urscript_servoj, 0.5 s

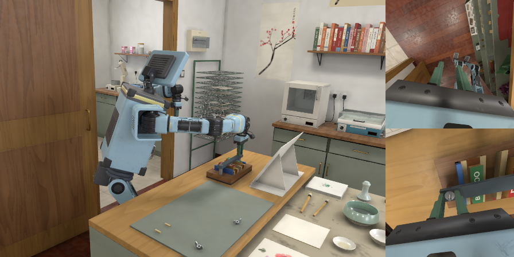R joints 107 18 -92 55 90 -86 91, 633 -168 107, 0 1 -100, -81 -59 0, 24. L joints 123 71 -85 131 105 -101 62, 342 307 240, 0 0 -100, 1 -100 0, 30. Torso joints 463. Base. Camera -266 -1772 742, 32 91 -26, 94 -33 4
servoj([1.8661, 0.3183, -1.6134, 0.9547, 1.5769, -1.4978, 1.5825]) # right
rq_move(199) # right
servoj([2.1388, 1.2438, -1.4749, 2.2937, 1.8370, -1.7569, 1.0862]) # left
rq_move(185) # left
set_torso([0.463])
set_base([0.000, 0.000, 0.0000])

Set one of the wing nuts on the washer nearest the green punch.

servoj([1.8736, 0.3232, -1.6093, 0.9616, 1.5785, -1.5070, 1.5844]) # right
rq_move(186) # right
